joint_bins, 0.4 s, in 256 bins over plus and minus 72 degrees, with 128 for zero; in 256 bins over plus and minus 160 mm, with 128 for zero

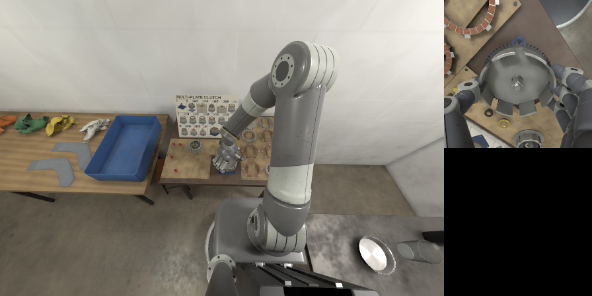R joints 4 35 25 130 -46 26 -87, 438 137 75, 0 1 -100, -71 70 0, 109, tips 0 -68 176, 30 60 178, 0 64 178, -30 60 178. Torso joints 845. Camera 10 159 875, 55 1 -84, 3 -100 0

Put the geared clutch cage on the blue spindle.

128 128 128 128 128 128 128 193 128 115 127 128 137 128 128 137 127 128 137 128 128
